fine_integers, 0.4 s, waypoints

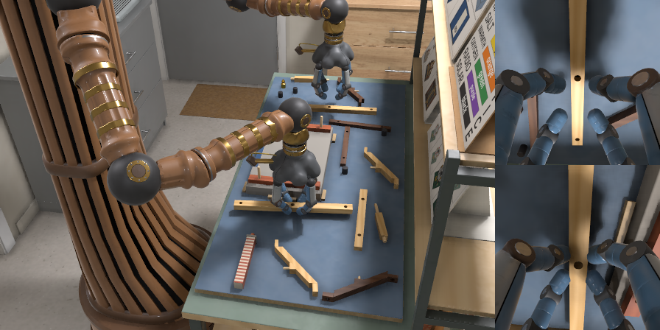R 576 -219 48, 0 0 -100, 60 80 -1, 30, tips 0 -24 179, 25 3 179, 2 25 179, -24 -2 178. L 615 308 93, 0 0 -100, -73 68 0, 45, tips 0 32 179, 33 0 179, 0 -33 179, -33 0 179. Base. Camera 759 -1334 1052, -21 76 -61, 97 22 -5
57585,-21940,4754,-10012,-29768,78,2979,0,-2410,17885,2516,256,17892,174,2529,17857,-2353,-187,17839,61498,30819,9319,-12546,28765,-57,4522,0,3228,17896,3277,-9,17912,-2,-3253,17919,-3255,11,17871,0,0,0

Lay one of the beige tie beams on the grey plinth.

58700,-17299,11911,-4546,-31055,133,1482,0,-1751,17575,1521,-254,17478,-143,1684,17488,-1854,314,17534,61462,30792,9355,-12545,28763,-61,4510,0,3274,17869,3332,-12,17916,29,-3325,17923,-3328,39,17887,5,-2,-1
